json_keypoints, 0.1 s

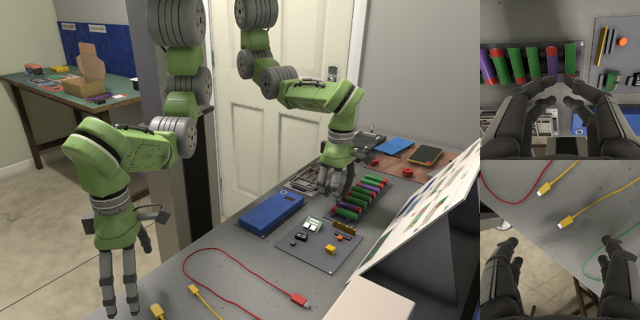R 221 -570 83, 3 2 -100, 58 -82 0, 126, tips 18 -74 147, 18 74 147, -18 74 147, -18 -74 147. L 454 -81 55, 1 1 -100, -25 -97 -1, 11, tips 18 14 147, 18 -14 147, -18 -13 147, -18 13 147. Base. Camera 638 -876 537, -46 77 -44, 87 50 -3
{"right": {"points": [216.8, -571.9, 202.5, 178.4, -510.3, 82.2, 262.7, -629.7, 82.9], "thumb": [18.4, -73.8, 146.7], "index": [18.4, 73.6, 146.7], "middle": [-18.4, 73.7, 146.7], "ring": [-18.4, -73.7, 146.7]}, "left": {"points": [452.9, -81.5, 175.4, 449.7, -95.6, 55.3, 457.4, -65.4, 55.6], "thumb": [18.4, 13.6, 146.8], "index": [18.4, -13.6, 146.6], "middle": [-18.4, -13.4, 146.7], "ring": [-18.4, 13.4, 146.5]}, "base": [0.0, 0.0, 0.000]}

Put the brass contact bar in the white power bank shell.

{"right": {"points": [216.5, -572.1, 202.3, 178.2, -510.4, 82.0, 262.4, -629.7, 82.7]}, "left": {"points": [479.5, -125.1, 173.6, 476.1, -140.3, 53.6, 484.3, -110.6, 53.6], "thumb": [18.4, 13.5, 146.9], "index": [18.4, -13.3, 146.6], "middle": [-18.4, -13.5, 146.7], "ring": [-18.4, 13.5, 146.5]}}
